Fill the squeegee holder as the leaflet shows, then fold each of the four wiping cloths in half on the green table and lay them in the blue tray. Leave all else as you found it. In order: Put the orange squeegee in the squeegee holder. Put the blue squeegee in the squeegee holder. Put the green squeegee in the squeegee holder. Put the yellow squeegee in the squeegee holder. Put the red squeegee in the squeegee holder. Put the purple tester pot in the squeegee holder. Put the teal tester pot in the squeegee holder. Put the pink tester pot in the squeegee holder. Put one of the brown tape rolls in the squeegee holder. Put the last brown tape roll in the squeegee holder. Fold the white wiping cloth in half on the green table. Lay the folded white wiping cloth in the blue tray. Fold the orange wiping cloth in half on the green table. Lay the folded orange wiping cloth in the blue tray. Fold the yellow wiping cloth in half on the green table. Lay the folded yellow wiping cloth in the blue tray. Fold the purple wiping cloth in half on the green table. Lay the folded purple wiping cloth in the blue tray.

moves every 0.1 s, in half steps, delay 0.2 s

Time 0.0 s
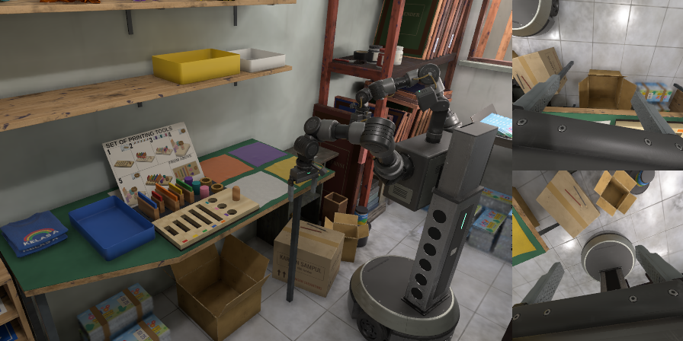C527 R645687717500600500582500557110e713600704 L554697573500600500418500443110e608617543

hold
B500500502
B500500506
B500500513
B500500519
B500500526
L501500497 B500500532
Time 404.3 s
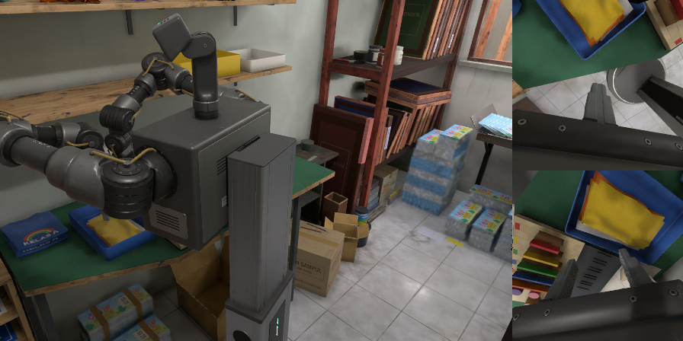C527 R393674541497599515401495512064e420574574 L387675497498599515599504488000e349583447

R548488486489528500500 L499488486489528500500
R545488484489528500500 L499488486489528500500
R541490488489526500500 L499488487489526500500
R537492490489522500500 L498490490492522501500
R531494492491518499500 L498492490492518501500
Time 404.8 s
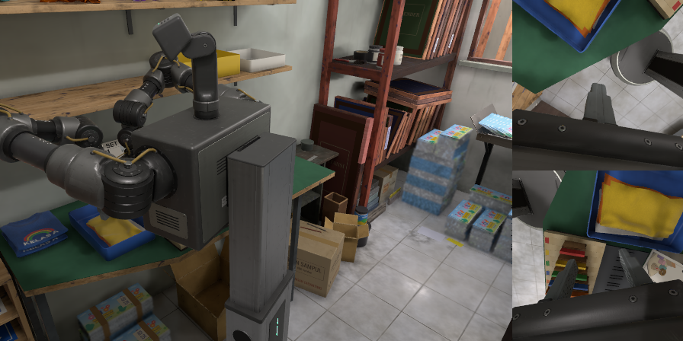C527 R404672537499600507407497535064e425573581 L387672494500600506594502465000e350579447

R524494491493514498500 L499494492494514500500
R519494493496510500500 L500496494496510500500
R513496495497508499500 L500496494496508500500
R507498497
hold
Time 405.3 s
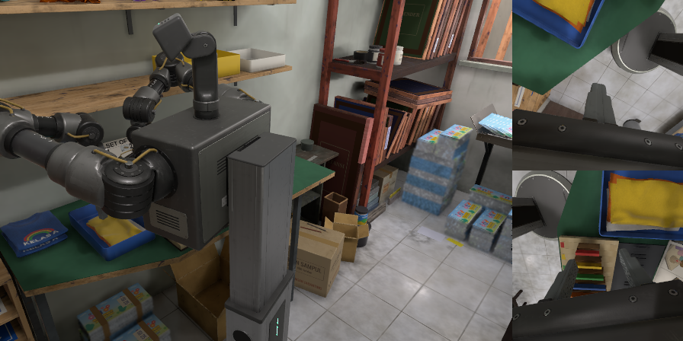C527 R411670536500600501412500548064e428574586 L387670492501600501588500453000e351577448

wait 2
B500500501
B500500507
B499500516
B498500526
B498500534
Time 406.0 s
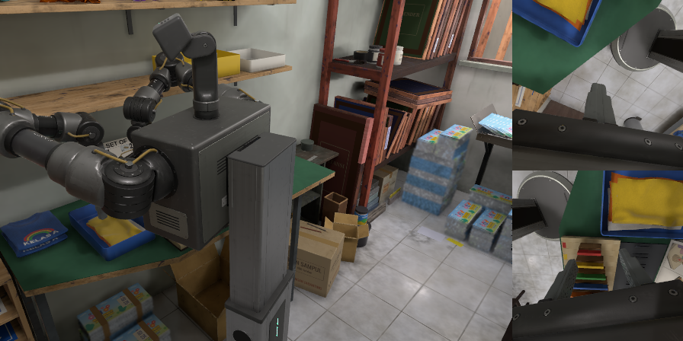C527 R411670535500600500412500548064e428574586 L387670491501600499588499452000e351577448

L500500496 B498500541
B497500549
R499500498 B497500555
B497500562
B496500567
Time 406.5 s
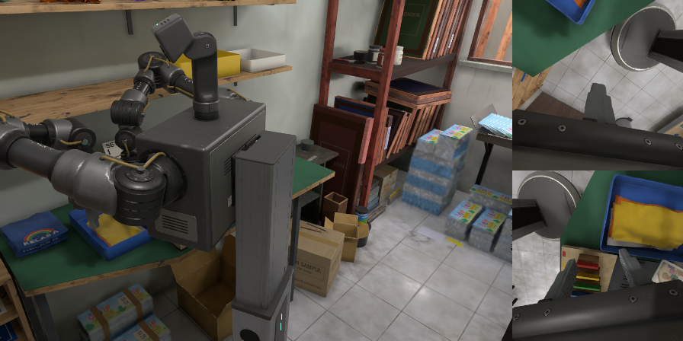C527 R403670524500600500407500536064e413574577 L385670477501600499593499464000e356577429

B495500572
L501500497 B495500576
B496500580
B496500581
B495500583
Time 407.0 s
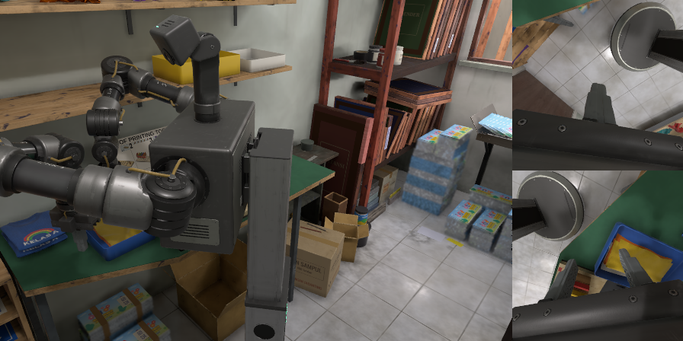C527 R393670500500600501401500511064e389574554 L387670450501600500599499489000e371577397

R499500498 B495500583
R502498499498500501500 L502498499 B495500583
B495500583
B495500579
B495500576
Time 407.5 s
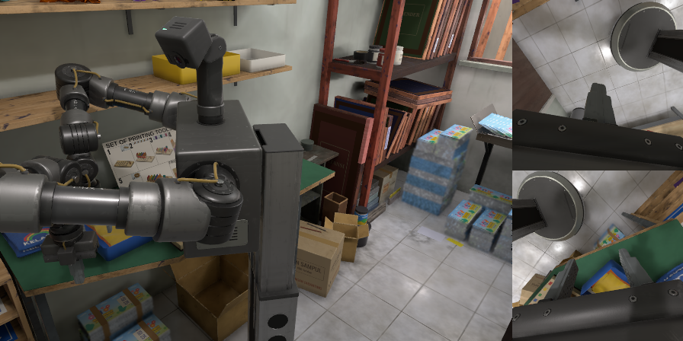C527 R389670469500600500402500480064e368574520 L399670420501600500598499520000e399577364

B496500572
B496500568
B496500562
B497500556
B497500549
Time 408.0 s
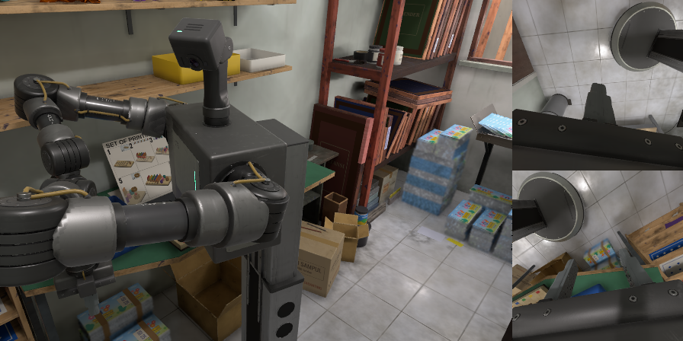C527 R393670442500600500411500454064e360574485 L417670397501600500589499546000e433577344

R499500503 L499500503 B497500540
B498500533
B499500526
B499500516
R498500501 L496500501500502500500 B499500507
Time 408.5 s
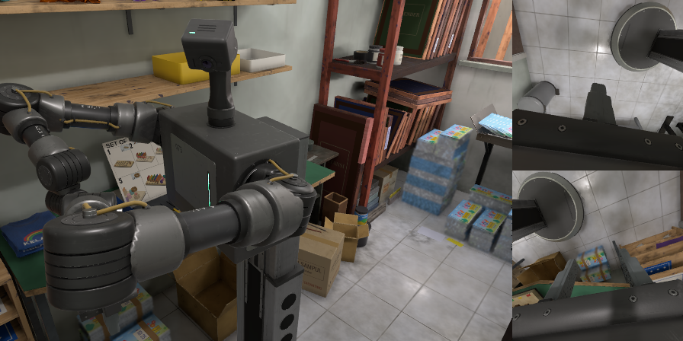C527 R400670426500600500421500439064e359574463 L431670386501600500579499561000e456577336

R499500503 B498500502
B493500500
B486500499
B479500500
B473500501
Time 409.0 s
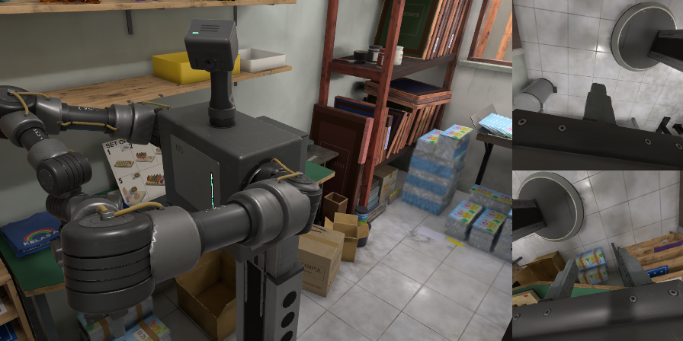C527 R402670424500600500423500437064e361574460 L434670385501600501578499563000e461577336

B467500501
B461500501
B456500501
B450500501
B446500501
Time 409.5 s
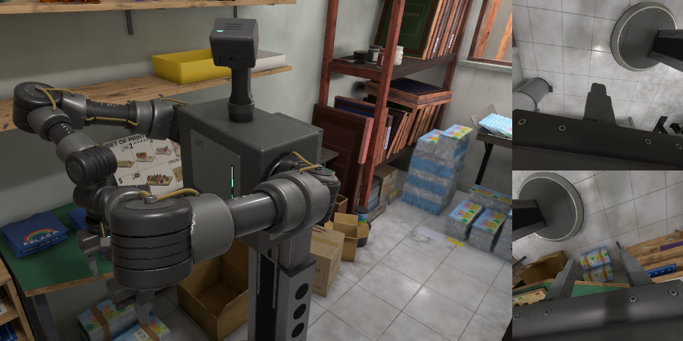C527 R414670434500600500422500437064e373574470 L446670395501600500578499563000e472577346

B441500500
B437500500
B434500500
B432500500
B430500499
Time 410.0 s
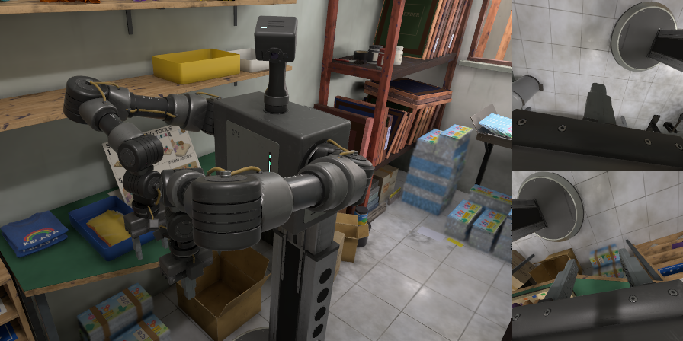C527 R437670453500600500423500437064e396574489 L469670414501600500578499563000e496577365

R500500500 B427500499
B426500500
B427500500
B427500500
B427500500
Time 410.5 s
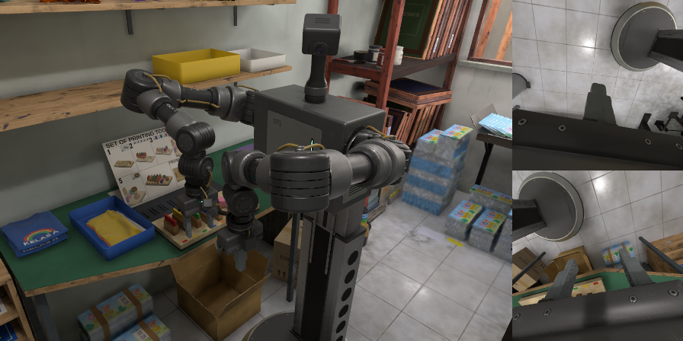C527 R467670478500600500423500437064e426574513 L499670439501600500578499563000e525577390

B429500500
B432500499
B433500499
L500500500 B437500500
B440500500
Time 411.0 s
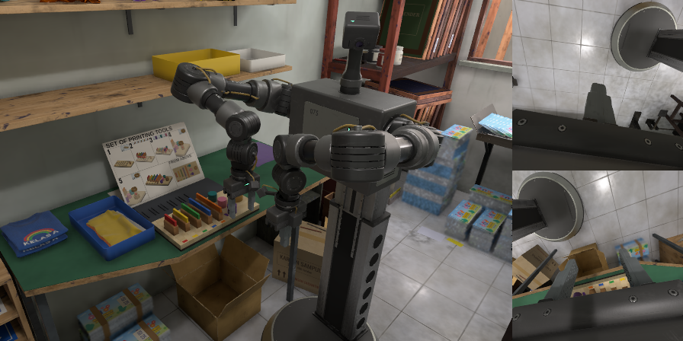C527 R497670502500600500422500437064e456574538 L529670463500600500578499563000e555577414

B445500500
B449500500
B455500500
B461500500
B467500500
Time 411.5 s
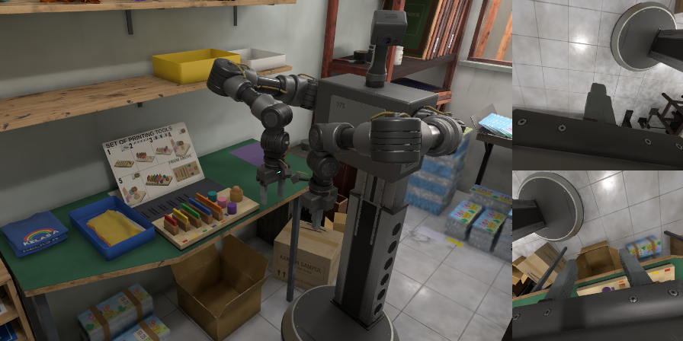C527 R522670522500600500422500437064e480574558 L554670483500600500578500563000e580577434

B473500500
B479500500
B485500499
B491500499
B497500498
